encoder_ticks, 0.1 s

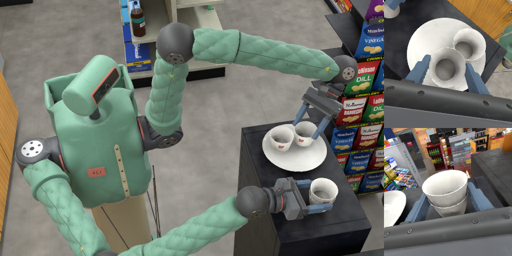R joints 88 -15 -57 75 -104 41 0, 680 564 46, 8 98 -17, 100 -8 1, 71. L joints 163 0 111 101 42 104 -142, 459 626 72, 25 -58 -77, -93 -38 -2, 66. Torso joints 832. Camera 1289 32 1101, -67 18 -72, 30 95 -3
3045,1877,1402,2903,869,2518,2052,71,3901,2044,3307,3198,2528,3234,428,66,832

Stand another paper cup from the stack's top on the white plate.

3045,1876,1402,2903,869,2520,2054,68,3898,2045,3308,3206,2530,3222,420,64,832
